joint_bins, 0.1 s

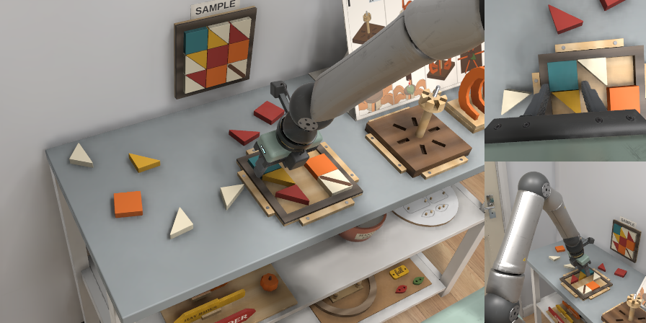R joints -28 30 -5 117 -24 16 47, 533 181 33, 35 -1 -94, -1 -100 1, 52. Torso joints 461. Camera -87 681 823, 58 -40 -70, -50 -86 8

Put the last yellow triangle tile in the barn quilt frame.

129 125 130 128 129 131 126 122 128
